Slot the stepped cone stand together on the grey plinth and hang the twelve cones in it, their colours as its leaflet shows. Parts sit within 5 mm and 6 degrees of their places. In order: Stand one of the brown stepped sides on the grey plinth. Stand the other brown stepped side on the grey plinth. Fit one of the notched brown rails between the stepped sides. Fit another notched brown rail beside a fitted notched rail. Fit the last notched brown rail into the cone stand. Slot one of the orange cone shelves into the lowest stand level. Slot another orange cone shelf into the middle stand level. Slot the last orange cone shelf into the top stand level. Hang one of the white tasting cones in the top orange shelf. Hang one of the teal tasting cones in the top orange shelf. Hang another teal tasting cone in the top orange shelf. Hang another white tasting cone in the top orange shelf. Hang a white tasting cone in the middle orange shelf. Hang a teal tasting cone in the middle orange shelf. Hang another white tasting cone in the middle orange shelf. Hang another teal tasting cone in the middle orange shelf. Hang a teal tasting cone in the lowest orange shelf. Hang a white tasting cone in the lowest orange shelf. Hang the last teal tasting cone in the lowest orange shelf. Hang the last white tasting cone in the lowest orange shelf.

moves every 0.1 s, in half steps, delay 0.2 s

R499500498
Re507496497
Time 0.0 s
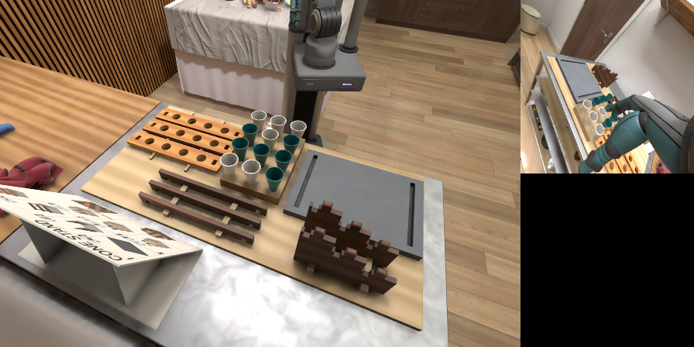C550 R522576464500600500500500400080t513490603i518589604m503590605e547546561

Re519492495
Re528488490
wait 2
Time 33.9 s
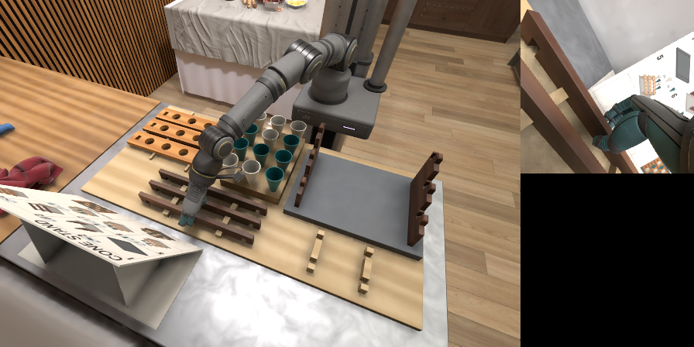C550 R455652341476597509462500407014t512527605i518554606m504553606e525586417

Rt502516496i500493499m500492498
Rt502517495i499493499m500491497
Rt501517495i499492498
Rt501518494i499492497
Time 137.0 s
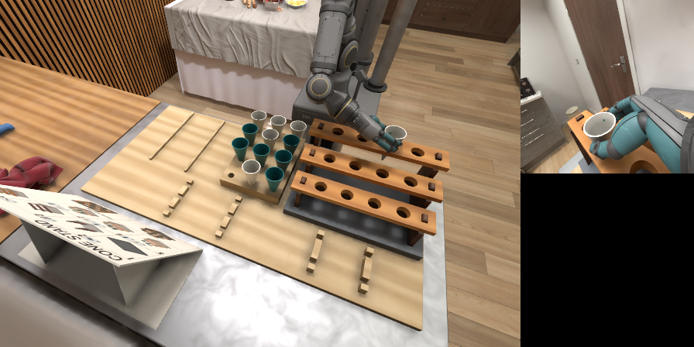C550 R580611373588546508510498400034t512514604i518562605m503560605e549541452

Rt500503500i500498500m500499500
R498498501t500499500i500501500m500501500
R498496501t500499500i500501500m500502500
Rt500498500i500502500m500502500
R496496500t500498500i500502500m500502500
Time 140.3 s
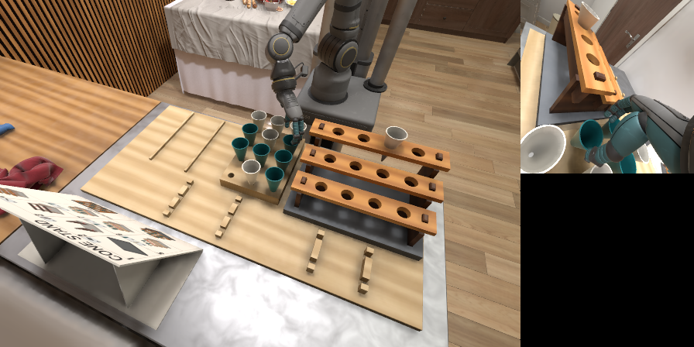C550 R521626394500600500531500405057t513504605i518574605m503574605e557537464

hold
R499514498
R501530497
R502540499
R502536499
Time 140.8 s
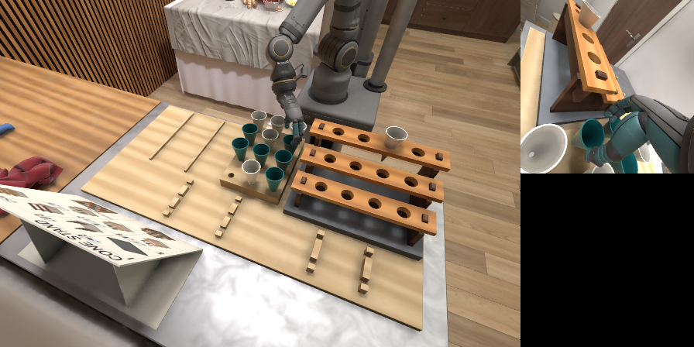C550 R521629394500600500531500405057t513504605i518574605m503574605e556538464

R502522499
hold
hold
R500500500
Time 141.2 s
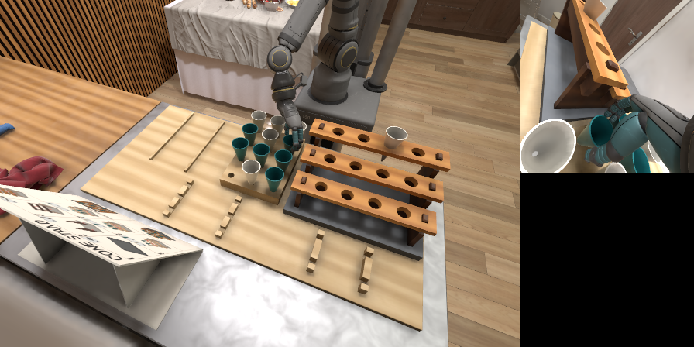C550 R522633394500600500531500405057t513504605i518574605m503574605e553538462

hold
Rt500503500i500497500m500497500
R497502499t500505500i500494500m500495500
R497504499
Rt500505500i500495500m500495500
Rt500504500i500495500m500495500
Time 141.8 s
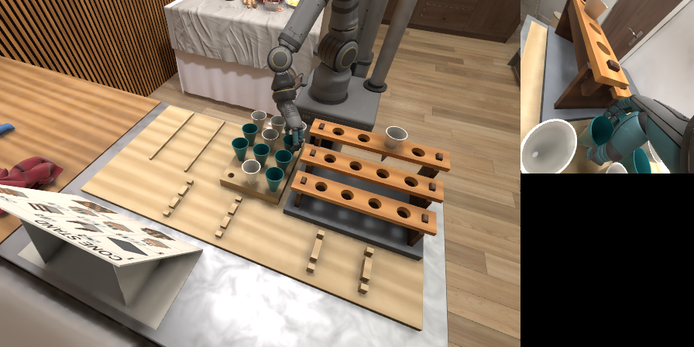C550 R522634394500600500531500405051t513507605i518570605m503570606e553538462

Rt500504500i500495500m500495500
R499496498t500504500i500495500m500494500
R499474498t500499500i500501500m500494500
R499446498t500504500i500498500m500499500
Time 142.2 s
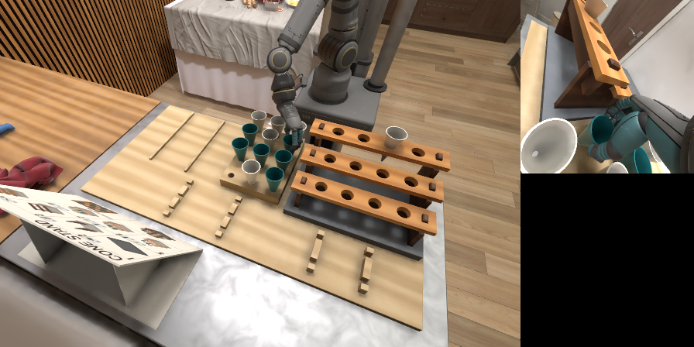C550 R521634394500600500531500405042t513510605i518565605m503565606e553538462

R502410499t500509499i500496499m501499499
R504388499t501514498i499493499m501498498e560496529
R509372497t500512498
R517370494t501512499i499492499m500495499
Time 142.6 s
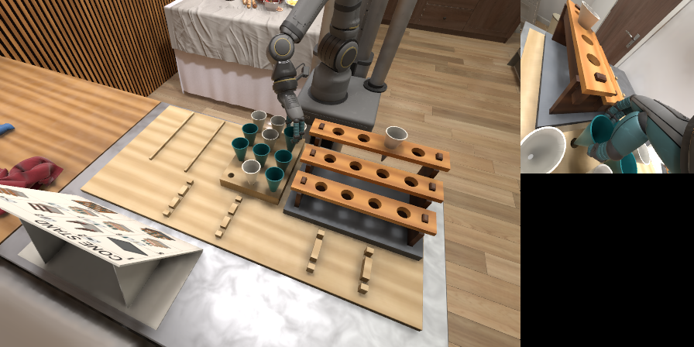C550 R522621394500600500531500405041t513511604i518565605m504564605e560537466

R530372489
R541376485t501511499i500492499
R556384479
R571392473
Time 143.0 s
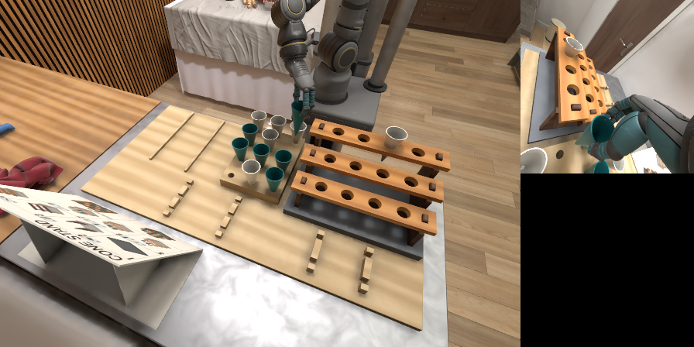C550 R526598393499600500531500405040t513512605i518565605m503564605e570538470

R588408467499500498500
R599422463e534508511
R611442459e533508509
R616456457e528508507
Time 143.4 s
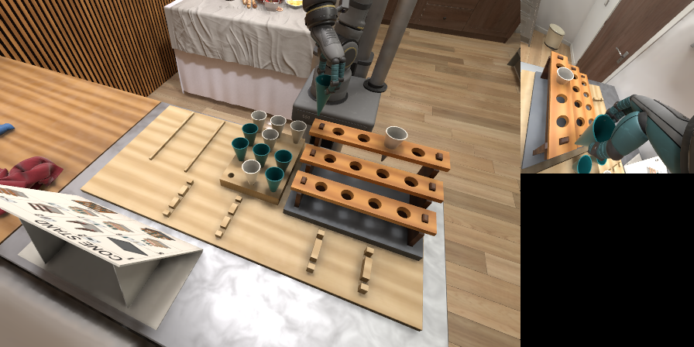C550 R541581387500600500531500405038t513512604i518563605m503563605e577539473

R622474455e521506505
R624486454e516506503
R624496454e512504498
R624504456e507502491
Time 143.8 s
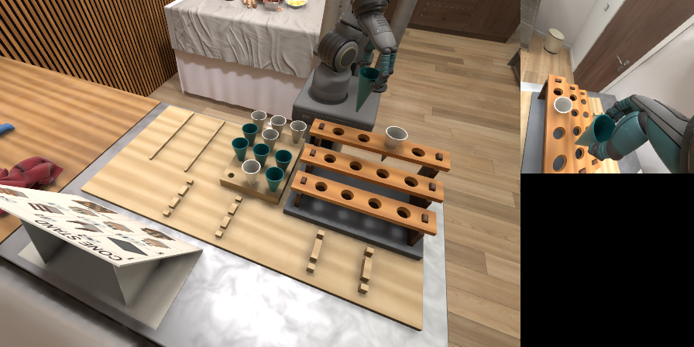C550 R562575379500600500531500405038t513512604i518564605m503563605e581540474

R624510456499500498500e505500485
R620520455e503500480
R605544461e502500478
R586568468e503500480
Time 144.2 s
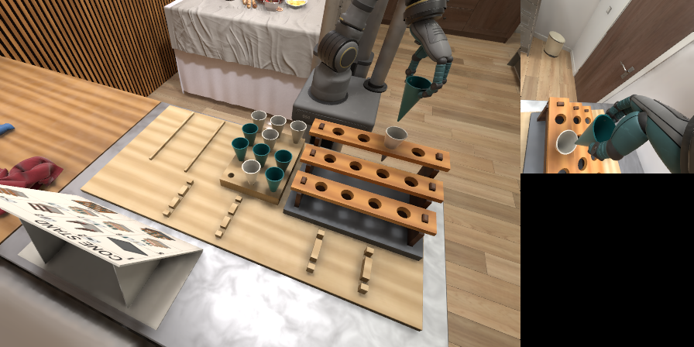C550 R584577371500600501531501405038t513512604i518564605m503563605e582541472

R554576480e503500486
R526566488e501500491
R505542496
R497520499
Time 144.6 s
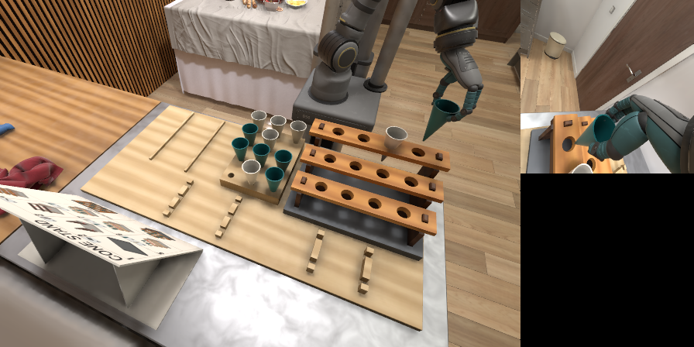C550 R597588367500600500531500405038t513512604i518564605m503563605e583541469

hold
hold
hold
R497520499
R497544499
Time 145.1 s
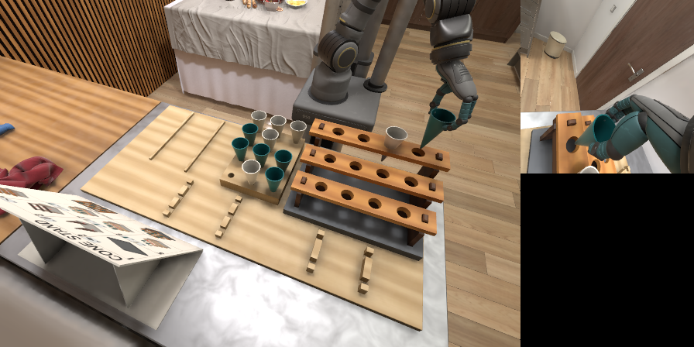C550 R597591367500600500531500405038t513512604i518563605m503563605e583541469

R496566500498500501500
R496572500
R496564500
R498552501
